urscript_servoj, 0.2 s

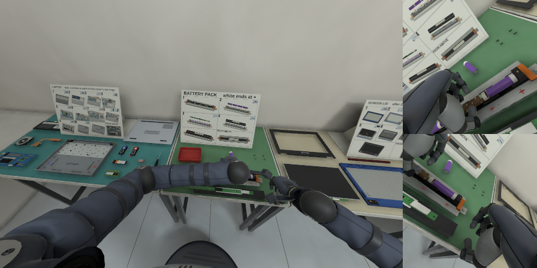R joints -1 63 -29 137 19 -70 58, 385 -258 39, 0 0 -100, 100 1 0, 11, tips 18 29 107, 17 66 108, 6 43 74, -9 40 66, -21 39 59. L joints 48 4 -78 100 12 -99 80, 457 -88 40, 0 0 -100, -100 -2 0, 15, tips 18 -25 107, 17 -68 108, 6 -43 74, -10 -40 66, -21 -39 60. Torso joints 697. Base. Camera 131 10 611, 70 9 -71, 12 -99 0
servoj([-0.0211, 1.0992, -0.5118, 2.3956, 0.3332, -1.2209, 1.0133]) # right
rq_move(227) # right
set_thumb([0.018, 0.029, 0.107]) # right
set_index([0.017, 0.066, 0.108]) # right
set_middle([0.006, 0.043, 0.074]) # right
set_ring([-0.009, 0.040, 0.066]) # right
set_little([-0.021, 0.039, 0.059]) # right
servoj([0.8409, 0.0700, -1.3643, 1.7430, 0.2044, -1.7231, 1.4024]) # left
rq_move(215) # left
set_thumb([0.018, -0.025, 0.107]) # left
set_index([0.017, -0.068, 0.108]) # left
set_middle([0.006, -0.043, 0.074]) # left
set_ring([-0.010, -0.040, 0.066]) # left
set_little([-0.021, -0.039, 0.060]) # left
set_torso([0.697])
set_base([0.000, 0.000, 0.0000])

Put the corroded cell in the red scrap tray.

servoj([-0.0204, 1.0983, -0.5124, 2.3957, 0.3329, -1.2220, 1.0129]) # right
set_thumb([0.018, 0.028, 0.107]) # right
set_index([0.018, 0.066, 0.108]) # right
set_little([-0.021, 0.040, 0.059]) # right
servoj([0.8253, 0.0735, -1.3748, 1.7256, 0.1884, -1.6969, 1.4075]) # left
set_middle([0.006, -0.043, 0.073]) # left
